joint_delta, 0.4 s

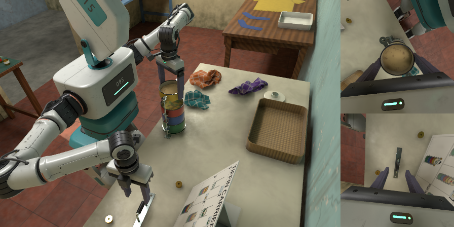R joints 116 66 -105 110 -77 95 -52, 413 -327 129, 0 0 -100, 100 10 0, 60. L joints 128 38 -94 118 126 -94 -34, 319 128 230, 0 0 -100, -92 40 0, 111. Torso joints 274. Base. Camera 737 -621 855, -38 65 -66, 89 45 -6

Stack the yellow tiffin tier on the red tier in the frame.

L497501499503497502501486 B500500500
